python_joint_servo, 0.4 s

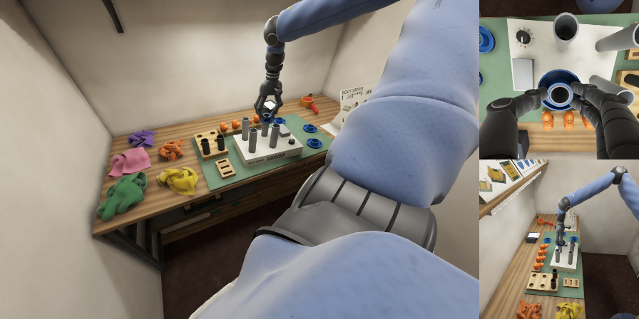R joints -4 124 -12 107 -63 27 49, 545 -728 208, 0 0 -100, 46 89 0, 38, tips 0 -31 176, 15 29 178, -15 30 178. Torso joints 609. Base. Head -46 44. Camera 110 -67 629, 50 -51 -70, -72 -70 0
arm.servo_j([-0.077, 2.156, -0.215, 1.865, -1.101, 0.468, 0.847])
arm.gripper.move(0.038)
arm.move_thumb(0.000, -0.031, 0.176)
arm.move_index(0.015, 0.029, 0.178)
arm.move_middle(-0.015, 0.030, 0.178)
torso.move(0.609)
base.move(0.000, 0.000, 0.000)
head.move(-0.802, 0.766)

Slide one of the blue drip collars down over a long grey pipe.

arm.servo_j([-0.139, 2.096, -0.224, 1.879, -1.046, 0.379, 0.869])
arm.gripper.move(0.023)
arm.move_thumb(0.000, -0.017, 0.172)
arm.move_index(0.015, 0.017, 0.175)
arm.move_middle(-0.015, 0.019, 0.175)
